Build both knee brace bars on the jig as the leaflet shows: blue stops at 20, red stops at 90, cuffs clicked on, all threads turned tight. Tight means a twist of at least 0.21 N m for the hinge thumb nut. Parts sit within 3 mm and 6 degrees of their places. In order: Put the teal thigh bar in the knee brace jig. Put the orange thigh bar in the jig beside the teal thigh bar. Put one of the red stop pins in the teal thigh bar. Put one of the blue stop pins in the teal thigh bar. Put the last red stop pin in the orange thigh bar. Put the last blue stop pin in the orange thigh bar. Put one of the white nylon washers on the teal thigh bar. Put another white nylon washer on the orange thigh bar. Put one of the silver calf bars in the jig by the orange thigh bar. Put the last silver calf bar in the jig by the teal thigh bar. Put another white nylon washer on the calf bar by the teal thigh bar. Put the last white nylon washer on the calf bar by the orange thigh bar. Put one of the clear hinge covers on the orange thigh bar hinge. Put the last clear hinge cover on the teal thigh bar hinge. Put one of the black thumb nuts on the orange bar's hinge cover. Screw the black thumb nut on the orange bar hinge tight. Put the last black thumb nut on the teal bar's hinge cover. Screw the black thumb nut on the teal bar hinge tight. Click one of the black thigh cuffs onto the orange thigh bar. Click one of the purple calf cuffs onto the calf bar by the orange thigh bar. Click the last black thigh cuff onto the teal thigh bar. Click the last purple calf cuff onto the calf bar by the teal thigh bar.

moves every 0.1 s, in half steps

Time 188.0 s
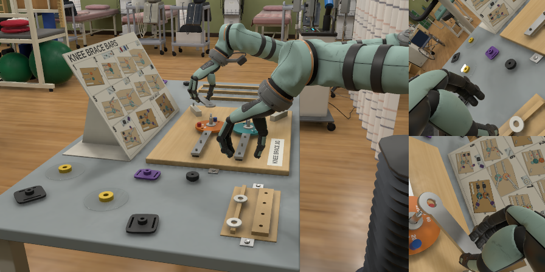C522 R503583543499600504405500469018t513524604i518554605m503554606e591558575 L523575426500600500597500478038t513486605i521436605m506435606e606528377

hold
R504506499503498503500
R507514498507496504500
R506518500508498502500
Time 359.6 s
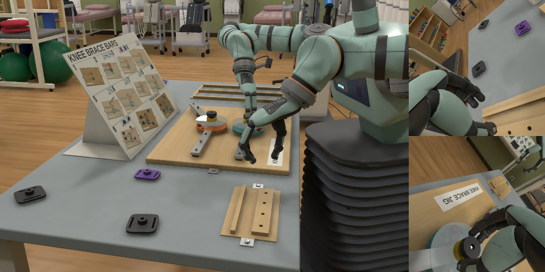C522 R535588519499600501510502400033t512517604i521562605m505562605e528545614 L531574420500600500598500520031t513482604i520439605m505438605e624526398

R501498498497404497500
R501496498499424498500i499500500
R502496501498450499500
R504496501498478499500
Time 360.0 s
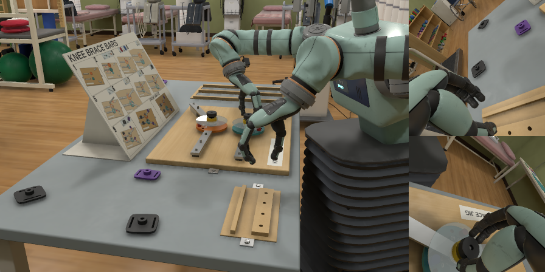C522 R535588518500600499556500417033t512517604i520562605m505562605e526551609 L531574419501600500598499520031t513482604i520439605m505438605e624526398

R503498503
hold
Rt500505500i500495500m500495500
hold
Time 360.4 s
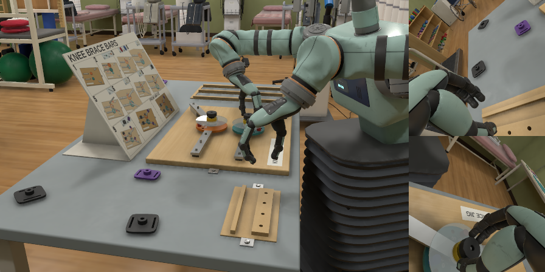C522 R535588518500600499556499417029t513519604i520560605m505560605e526551608 L531574420500600500598500520031t513482604i520439605m505438605e624526398

Ri500495500m500495500
Rt500501500i500495500m500495500
Rt501507498i500496499m500496498
Rt501516496i499492498m500493497
Rt502524492i499490497m500490496
hold
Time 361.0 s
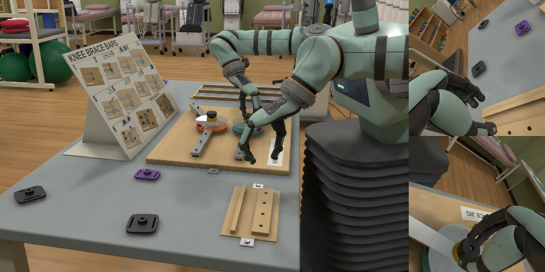C522 R535588518500600499556499417022t513522604i520556605m505557605e526551608 L531574420501600500598499520031t513482604i520439605m505438605e624526398

R501496502500510500500t502524492i498488496m500489496
R501496502500530500500
R501496502500544500500t503523492
R502496501500550500500
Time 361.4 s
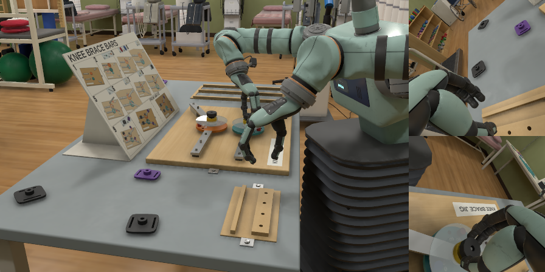C522 R535588518500600500534500406022t510522604i520556605m506557605e527550611 L531574420500600500598500520031t513482604i520439605m505438605e624526398

R500496500500550500500
R499496502500550500500
R499496502500550500500t508523492i498489497
R499496502500550500500
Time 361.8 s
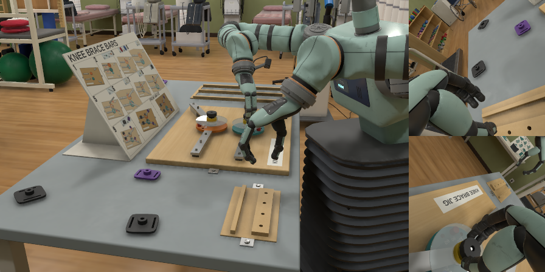C522 R535588518501600500496500400022t509522604i520556605m506557605e529545615 L531574420500600500598500520031t513482604i520439605m505438605e624526398

R499496502499550502500
R499496502499550502500
R501496502500550500500t510524492m498488495
R502496501500550500500
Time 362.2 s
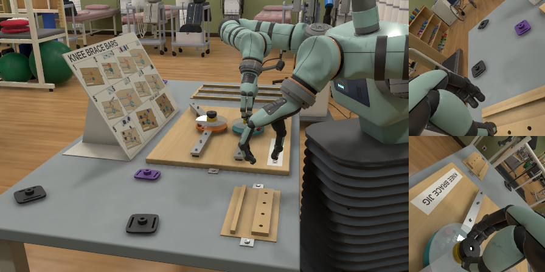C522 R535588518500600500460500408022t508522604i520556605m506557605e528541613 L531574420500600500598499520031t513482604i520439605m505438605e624526398

R501496502500550500500
R501496502500552500500
R502496501500552500500t512523492m500490496
R502496501500550500500
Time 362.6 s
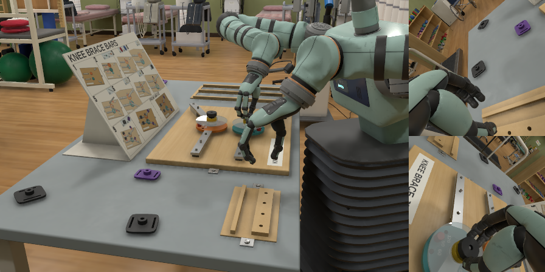C522 R535588518500600500429500430020t507523604i521556605m505555604e526536606 L531574420501600500598499520031t513482604i520439605m505438605e624526398

R504496501500542500500t514521493m500492497
Rt515521493
hold
Rt516520494m499493498
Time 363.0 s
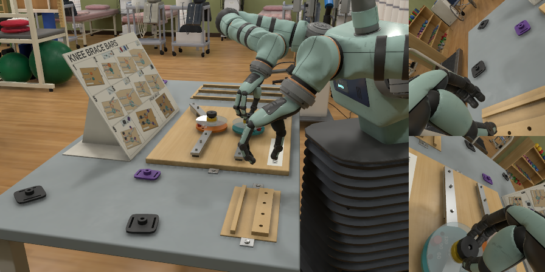C522 R535588518499600499420499440020t507523604i521556605m505555604e526533602 L531574420501600500598499520031t513482604i520439605m505438605e624526398

hold
R504498501500500500500
hold
Rm500496498
hold
Rt509513497i498492498m500498499
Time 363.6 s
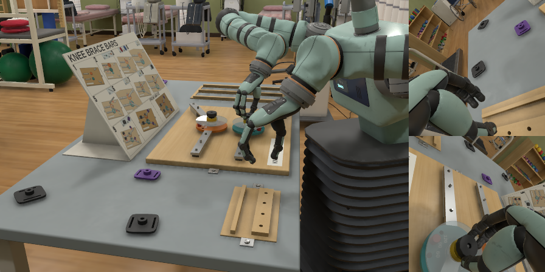C522 R534588519499600499420499440020t510523604i521557605m504553604e526533602 L531574420501600500598500520031t513482604i520439605m505438605e624526398

R505498497501502498500t502503500i500498500m500499500
R505498495501498498500t500499500i500501500m500501500
R505498497502478499500t501499500i500502500m500501500
R504500499502452499500t502499500i500502500m500502500
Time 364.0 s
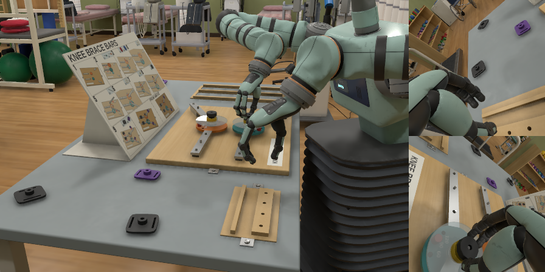C522 R535588518500600501428500431024t507520604i521559606m504555604e526534603 L531574420500600500598500520031t513482604i520439605m505438605e624526398

R504500501501424498500t502498500i500503500m500502500
R503498503499406498500t503495500i500504500m500506500
R503498503498400499500t504495500m501507501
R502498501498400499500t503497500m501507500
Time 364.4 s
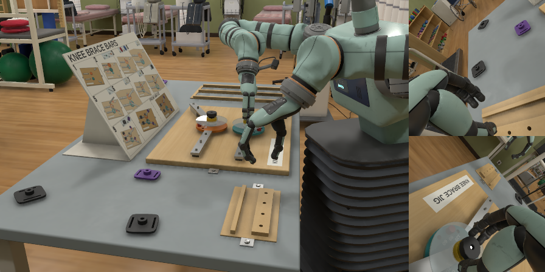C522 R535588518499600501491501400033t511516604i521562606m504561605e529542614 L531574420500600500598500520031t513482604i520439605m505438605e624526398

R500496500498400499500t502500500m501503500
R500496500498406499500m501500500
R502498501499424498500
R504498501501448498500
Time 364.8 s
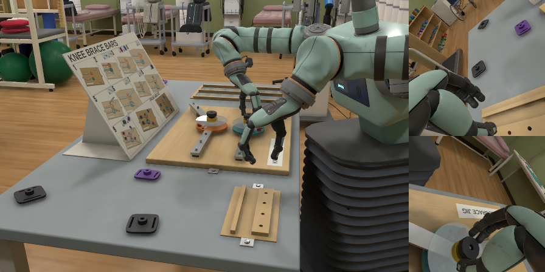C522 R535588518500600500552500414034t512516604i521563606m506562605e527548610 L531574420501600500598499520031t513482604i520439605m505438605e624526398

R503498503500474500500
hold
hold
Rt501503500i499494499m500496500
Rt501505500m500495500
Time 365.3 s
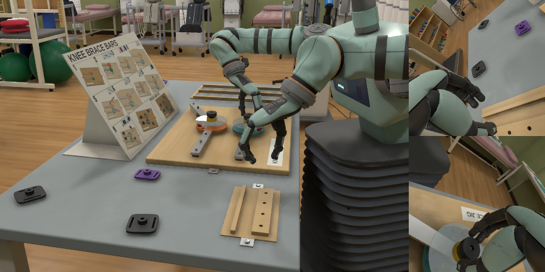C522 R535588518500600500557500418032t512517604i520562606m506562605e526549608 L531574420500600500598500520031t513482604i520439605m505438605e624526398

Ri500494500
Rt500504500i500501500m500495500
R501496502t500501500i500501500m500499500
Rt501509498i499495499m500496499
Rt502518495i499491498m499492497
Rt501516496
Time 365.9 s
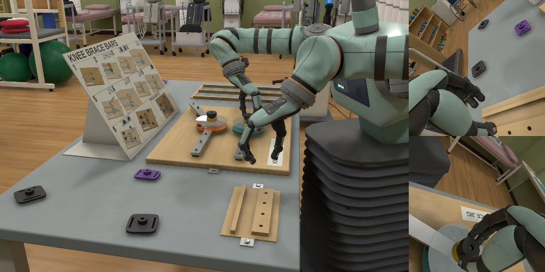C522 R535588518500600500557500418023t513522604i520558605m505557605e526549608 L531574420500600500598499520031t513482604i520439605m505438605e624526398

R501498502500506500500t501516496i499491498m499491497
R501496502500522500500
R501496502500538500500
R502498501500544500500t503517495
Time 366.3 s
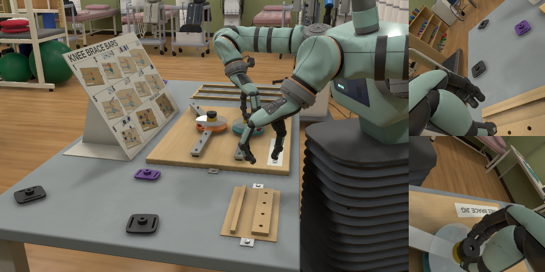C522 R535588518500600500540500408023t509522604i520556605m505557605e527548611 L531574420500600500598500520031t513482604i520439605m505438605e624526398

R502496501500540500500t506519494i499491498m500490496
R501496502500522500500t508522493i498491497m500489495
Rt509523492i498490497m500488495
hold
hold
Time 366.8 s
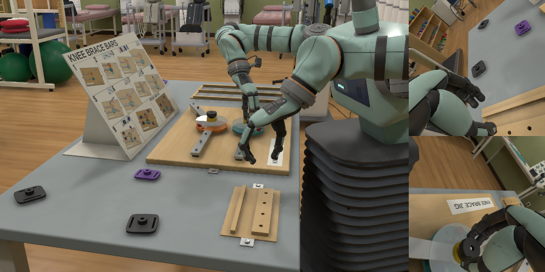C522 R535588518500600500527500404022t510522604i521556605m506557605e528546613 L531574420501600500598499520031t513482604i520439605m505438605e624526398

R502496501500516500500
R502496501500530500500
R501496502499534502500
R500496500499532502500t510523492
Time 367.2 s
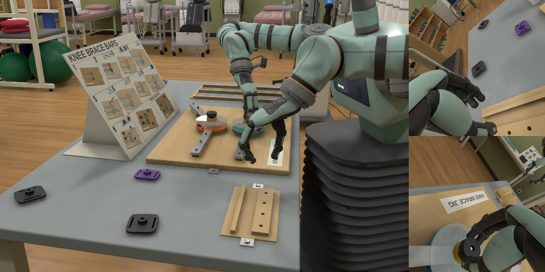C522 R535588518500600500510500400021t508523604i521555605m506558605e529544614 L531574420500600500598500520031t513482604i520439605m505438605e624526398

R500496500500520500500
hold
R499498502500504500500t512523492m499487495
hold
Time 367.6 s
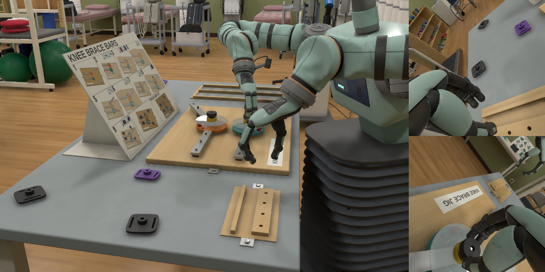C522 R535588518500600500501500400021t508523604i521555605m506557605e529542615 L531574420500600500598500520031t513482604i520439605m505438605e624526398

Rt513523492i497490497
Rt511517495i498493498m499490496
Rt504506499i499497499m500496499
Rt499500500i500501500m500501500
Rt499499500i500502500m500501500
Rt500498500i500502500m500502500
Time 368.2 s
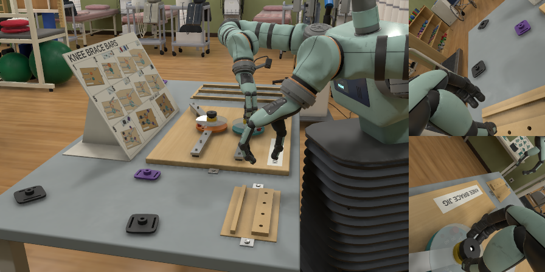C522 R535588518500600500500500400025t507521604i522557605m506559605e529542615 L531574420500600500598500520031t513482604i520439605m505438605e624526398

Rt501498500i500502500m500502500
Rt502494500i500505500m500505500
R502496501t503495500i499506500
Rt504496500m499503500
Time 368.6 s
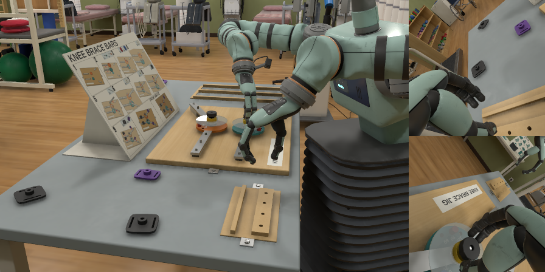C522 R535588518500600500500500400033t509516604i522562605m506563605e529542614 L531574420500600500598500520031t513482604i520439605m505438605e624526398

Ri499502500
R501494502 L498496501
R500474506t501500500i499500500 L478498498500502500500
R497454512500502500500t501503500i499497500m500497499 L453500491499506502500
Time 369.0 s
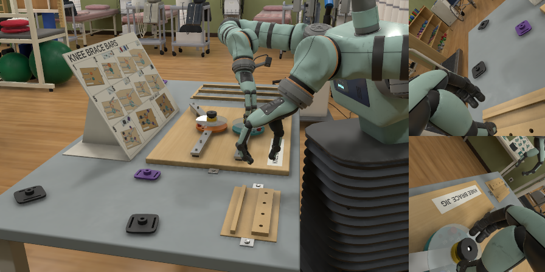C522 R535585519500600500500500400036t512515604i520564605m505564605e529541615 L529574419501600500598499520031t513482604i520439605m505438605e622526398

R486456529500506500500t501506500 L427504487499510502500
R474468549500512500500t501502500i500498500m500498500 L411504484499512502500
R465482569500518500500t501506500i500498500m500497500 L403504484499512504500
R456492586500520500500t500499500i501500500m500500501 L399504483497512503500
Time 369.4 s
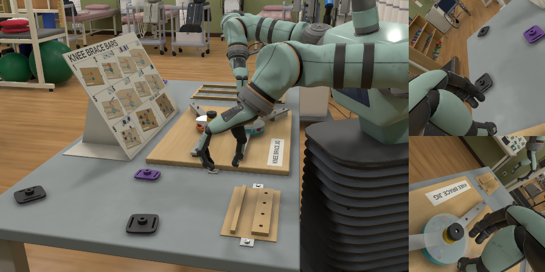C522 R529579528500600500491500400030t513519604i520561605m505561605e535536625 L510576415500600501599500511031t513483604i520439605m505438605e605529399

R452496593500522500500i500500501 L399504483499514504500
R452498595500524500500i500501500m500501500 L401504484498514506500e404526532
R452498593500524500500 L403510482498512506500e404530541
R452498593502524501500 L409516484497510505500e404532549
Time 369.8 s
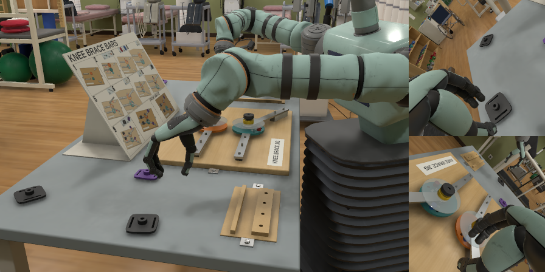C522 R518578549500600499473499404031t513518604i520561605m505561605e549534641 L487578411499600501600501501031t513483604i520439605m505438605e585535406

R450498592502524501500 L431538488497508503500
R450496592502522501500 L455556492499506504500
R452496593502522501500 L479556494
R453498591500524500500 L495544497
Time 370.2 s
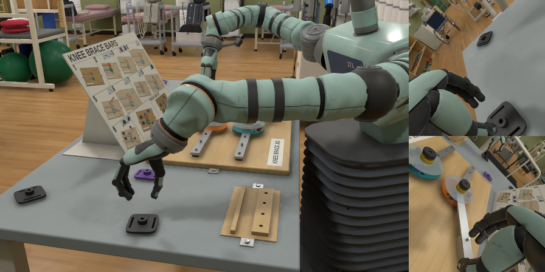C522 R506579570500600500457500410031t512518604i520561605m505561605e561531649 L475589409498600501600503496031t513483604i520439605m505438605e573543413

R453498591500524500500 L502524501
R450498592502524501500
R448496592502528501500
R448494585502532501500
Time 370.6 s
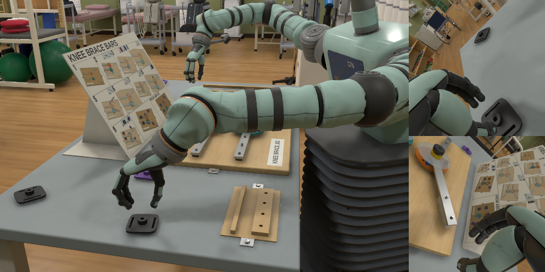C522 R495578591500600499440499420031t512518604i520561605m505561605e568529652 L475592409497600500600503496031t513483604i520439605m505438605e573545413

R451494574502536501500
R454492562502538501500
R455490552502538501500
R457490546502538501500
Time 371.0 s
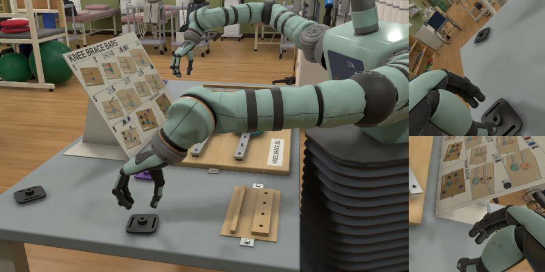C522 R485578604501600500422500437031t513518604i520561605m505561605e568530652 L475592409497600500600503496031t513483604i520439605m505438605e573545413

R459490543501538502500
R459488543501536502500
R459488543501536502500
R462490540499534502500
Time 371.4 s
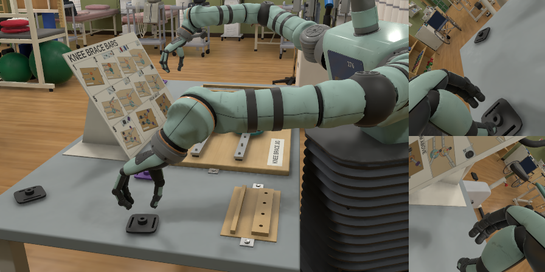C522 R474576616501600500406500465031t513518604i520561605m505561605e565531651 L475592409497600500600503496031t513483604i520439605m505438605e573545413

R471492530500528500500
R480494520502520501500e480498489
R490494508e484500491
hold
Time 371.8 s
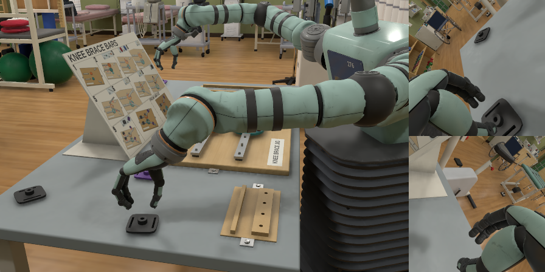C522 R469575621501600500402501479031t513518604i520561605m505561605e562531649 L475592409497600500600503496031t513483604i520439605m505438605e573545413

hold
hold
hold
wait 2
R503496497
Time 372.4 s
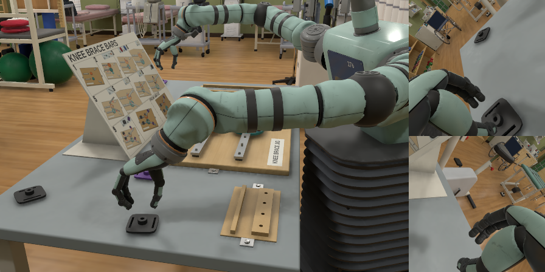C522 R469575621501600500402501479031t513518604i520561605m505561605e562531649 L475592409497600500600503496031t513483604i520439605m505438605e573545413

hold
hold
hold
L503514497
L503532495
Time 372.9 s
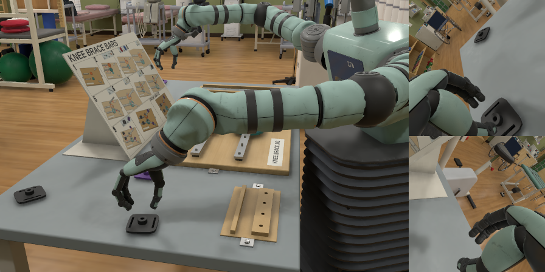C522 R469575621500600500402500479031t513518604i520561605m505561605e562531649 L475593409497600500600503496031t513483604i520439605m505438605e573546413

L503534497
L502528499
L504514499
hold
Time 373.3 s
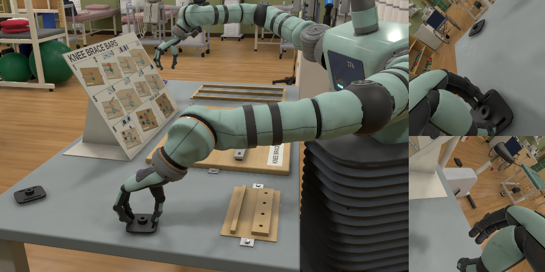C522 R469575620500600500402500479031t513518604i520561605m505561605e562531649 L475600408497600500600503496031t513482604i520439605m505438605e573549413

L504500501t500498500i500502500m500502500
Lt500496500i500504500m500505500
hold
Lt500496500i500504500m500505500
